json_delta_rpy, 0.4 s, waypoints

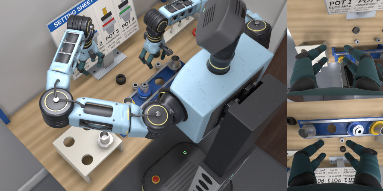R 360 -38 246, 0 1 -100, -5 100 1, 51, tips 19 -34 131, 19 33 131, -19 34 131, -19 -33 131. L 472 197 302, 0 -1 -100, 0 -100 1, 40, tips 19 28 131, 19 -28 131, -19 -28 131, -19 28 131. Base. Camera -214 542 1301, 38 -35 -86, -67 -74 0

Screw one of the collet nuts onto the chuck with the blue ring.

{"right": {"position": {"x": 74.2, "y": -161.1, "z": 12.7}, "rotation": {"roll": -0.5, "pitch": 0.1, "yaw": -0.1}, "index": {"index_x": 0.0, "index_y": -0.1, "index_z": 0.0}, "middle": {"middle_x": 0.0, "middle_y": 0.1, "middle_z": 0.1}, "ring": {"ring_x": 0.0, "ring_y": -0.3, "ring_z": 0.0}}, "left": {"position": {"x": -0.1, "y": -0.4, "z": 0.1}, "thumb": {"thumb_x": 0.0, "thumb_y": -0.2, "thumb_z": 0.0}, "index": {"index_x": 0.0, "index_y": 0.2, "index_z": -0.1}, "middle": {"middle_x": 0.0, "middle_y": 0.0, "middle_z": -0.3}}}
